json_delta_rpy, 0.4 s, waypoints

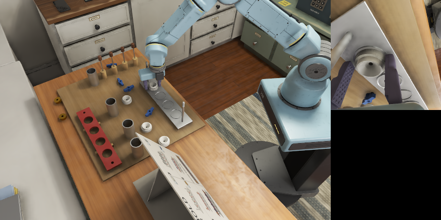R 624 -138 898, 1 1 -100, -98 -22 -1, 49. Camera 640 693 1703, -4 -64 -76, -100 7 -2

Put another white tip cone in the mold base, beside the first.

{"arm": {"position": {"x": -0.2, "y": 0.9, "z": 22.1}}}
